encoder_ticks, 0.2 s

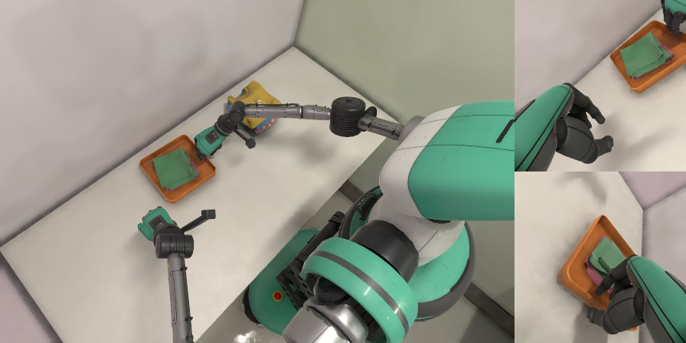R joints 69 5 -77 45 90 -47 -62, 603 66 48, 22 -2 -98, 8 100 0, 10, tips 15 29 125, 15 64 126, 6 43 74, -10 40 66, -22 39 60. L joints 33 92 -44 123 58 -42 41, 451 343 160, 3 -1 -100, -100 9 -3, 10, tips 15 -29 124, 15 -65 125, 7 -43 74, -10 -40 66, -22 -39 60. Torso joints 278. Base. Camera 158 403 992, 26 -39 -88, -72 -69 10
2837,2108,1169,2564,3067,1518,1345,10,15,29,125,15,64,126,6,43,74,-10,40,66,-22,39,60,2419,3095,1549,3442,2707,1566,2514,10,15,-29,124,15,-65,125,7,-43,74,-10,-40,66,-22,-39,60,278,0,0,2048

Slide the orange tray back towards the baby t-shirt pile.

2830,2096,1174,2541,3072,1517,1329,10,15,29,125,15,64,126,6,43,74,-10,40,67,-21,39,60,2419,3095,1549,3442,2707,1566,2513,10,15,-29,124,15,-65,126,7,-43,74,-10,-40,66,-21,-39,60,278,0,0,2048
